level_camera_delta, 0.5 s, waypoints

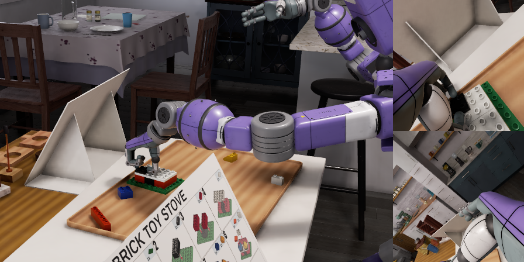R 208 263 1832, -53 21 -82, -82 12 56, 96, tips 15 -12 123, 21 106 124, 4 106 125, -13 107 122. L -128 644 1476, -2 100 3, 85 3 -53, 16, tips 17 -25 105, 17 -69 107, 6 -43 73, -10 -40 64. Base. Camera 680, 1 33 94, 100 -3 0

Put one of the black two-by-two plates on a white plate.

R500500500500500500500 L500486500500500500501t500501501i500499500m500500502r500500502 B500500500
